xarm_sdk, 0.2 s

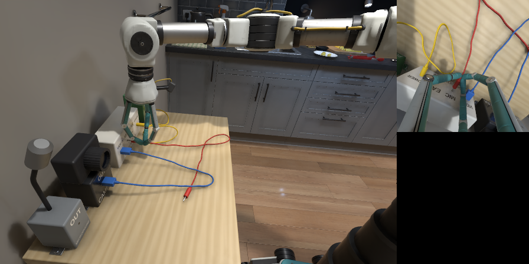R 694 -129 51, 5 0 -100, -10 99 0, 0, tips 0 -10 199, 2 2 200, -5 4 198. Camera 481 338 445, 9 -81 -58, -99 -15 6
arm.set_servo_cartesian([693.6, -129.2, 51.1, -180.0, 3.0, -174.0])
arm.set_gripper_position(2)
arm.move_thumb(0.0, -10.1, 199.0)
arm.move_index(1.8, 2.3, 199.6)
arm.move_middle(-5.5, 3.9, 197.6)

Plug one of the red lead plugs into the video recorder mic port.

arm.set_servo_cartesian([697.5, -128.4, 49.7, -179.9, 3.1, -174.1])
arm.set_gripper_position(7)
arm.move_thumb(0.0, 1.0, 194.9)
arm.move_index(-13.2, -7.7, 192.5)
arm.move_middle(4.5, -2.1, 193.6)
